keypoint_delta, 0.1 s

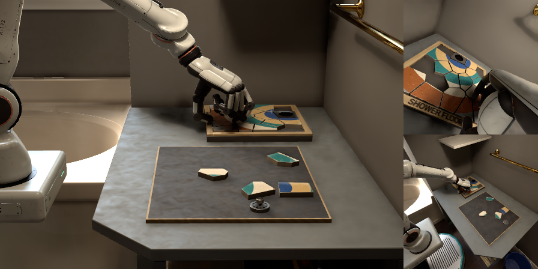R 56 506 1594, 1 100 0, 99 -1 -12, 29, tips 24 31 155, 23 102 156, 9 62 103, -14 56 89, -31 57 79. Base. Camera 535, 0 32 95, 100 0 0

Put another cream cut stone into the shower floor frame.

R500498500504500499495500500t500502500i500500500m500500502r500500504l501499504 B500500500
